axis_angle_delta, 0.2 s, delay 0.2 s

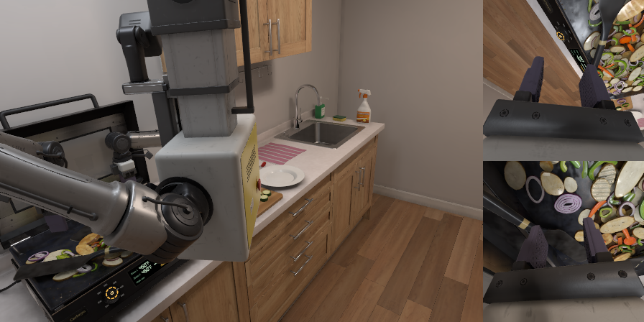R 453 -297 1159, -1 -1 -100, -75 67 0, 50. L 388 111 1269, 1 1 -100, 29 -96 0, 50. Base. Camera -202 683 1674, 18 -90 -39, -98 -16 -8

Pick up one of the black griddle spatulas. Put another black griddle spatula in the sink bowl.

right position: 4.3 -3.7 -0.3; rotation: -0.05 0.03 1.00 17.3
left position: -0.2 -6.9 -6.9; rotation: 0.16 -0.38 0.91 5.9
